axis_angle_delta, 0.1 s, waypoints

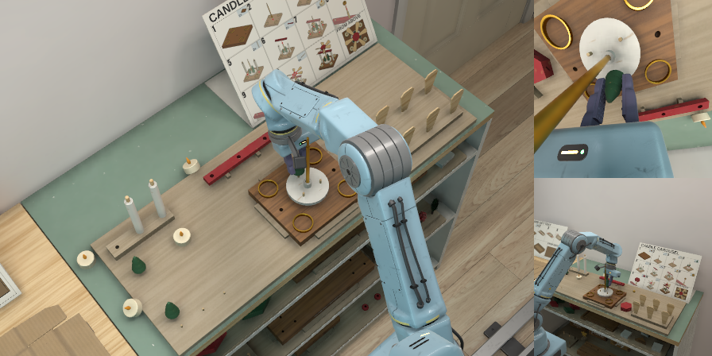R 550 -109 99, -30 6 -95, 17 99 0, 22. Base. Camera -111 452 1400, 44 -32 -84, -65 -76 -5

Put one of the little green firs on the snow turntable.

position: 0.0 -0.1 -0.4; rotation: -0.92 -0.37 -0.15 0.2; gripper: 0.2
base: 0.0 0.0 0.0
